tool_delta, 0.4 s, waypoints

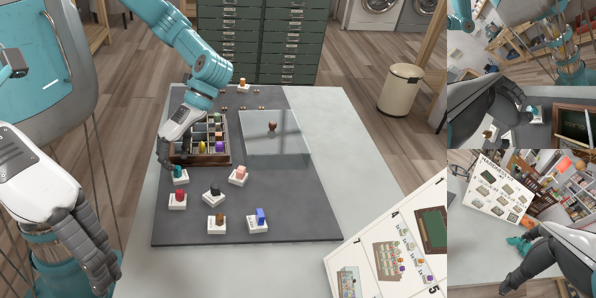R -151 290 207, 0 100 0, 86 0 -52, 96, tips 15 -12 123, 21 106 124, 4 106 125. L -98 510 613, 0 100 0, 68 0 73, 28, tips 15 -26 124, 21 -68 125, 4 -68 125. Base. Camera 584, 2 62 79, 100 -2 0

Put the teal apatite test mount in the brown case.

R500500500 L500500515500500500500t500500500i500500500m500501500 B500500500
